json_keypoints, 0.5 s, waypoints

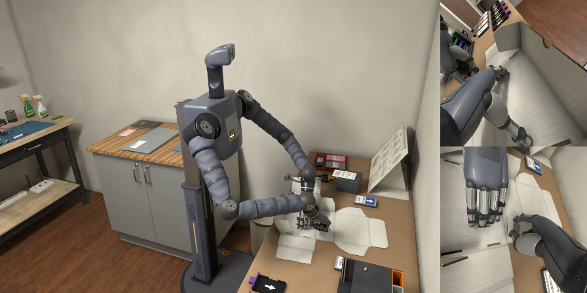R 533 -111 834, -8 -12 -99, 52 84 -14, 0, tips 33 78 94, 31 115 119, 5 40 64, -10 38 58, -22 38 54. L 448 15 803, 1 -1 -100, -11 99 -1, 96, tips 16 30 113, 21 -120 115, 4 -123 113, -12 -123 111, -29 -118 91. Base. Camera 730 -1288 1789, -43 81 -41, 89 44 -7
{"right": {"points": [542.3, -97.2, 953.3, 527.7, -119.6, 835.9, 538.1, -102.8, 833.1], "thumb": [32.8, 78.2, 94.4], "index": [31.2, 114.8, 119.4], "middle": [5.3, 40.4, 63.8], "ring": [-9.6, 38.0, 58.4], "little": [-21.6, 37.8, 54.5]}, "left": {"points": [447.4, 16.4, 923.2, 442.3, 72.4, 802.4, 454.7, -42.9, 804.1], "thumb": [16.4, 29.6, 113.0], "index": [20.7, -119.7, 114.9], "middle": [4.2, -122.8, 112.9], "ring": [-12.2, -122.9, 111.2], "little": [-29.0, -118.4, 90.8]}, "base": [0.0, 0.0, 0.000]}

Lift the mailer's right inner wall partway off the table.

{"right": {"points": [544.8, -154.6, 1013.7, 530.1, -176.8, 896.3, 540.5, -160.0, 893.5], "thumb": [33.6, 77.8, 95.2], "index": [27.9, 109.9, 121.0], "middle": [5.3, 40.5, 63.7], "ring": [-9.6, 38.0, 58.2], "little": [-21.4, 37.9, 54.5]}, "left": {"points": [446.4, 17.6, 907.0, 440.1, 75.0, 786.9, 452.2, -40.4, 787.1], "thumb": [15.3, 18.4, 119.1], "index": [20.8, -116.1, 117.0], "middle": [3.9, -120.0, 114.6], "ring": [-12.3, -122.7, 111.3]}}
